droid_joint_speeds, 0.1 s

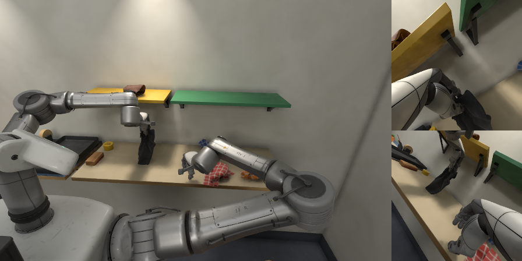R joints 46 106 -39 131 -103 35 -143, 502 -293 68, 29 11 -95, 89 35 31, 38, tips 14 24 134, 25 78 136, 6 78 135, -11 79 131. L joints 115 35 -82 88 -122 81 -93, 686 -62 179, 39 2 -92, -92 -7 -39, 8, tips 16 -36 135, 26 -60 136, 7 -61 136, -11 -53 131. Torso joints 501. Base. Camera -238 -360 622, 91 4 -42, 5 -100 2

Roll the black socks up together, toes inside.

[0.00, 0.00, 0.00, 0.00, 0.00, 0.00, 0.00, 0.64, 0.000, 0.000, 0.000, 0.000, 0.000, 0.000, 0.000, 0.000, 0.000, 0.000, 0.000, 0.000, -0.06, -0.01, -0.01, 0.06, 0.01, 0.02, 0.08, 1.00, 0.000, 0.000, 0.000, 0.000, 0.000, 0.000, 0.000, 0.000, 0.000, 0.000, 0.000, 0.000, 0.000, 0.000, 0.000, 0.00]
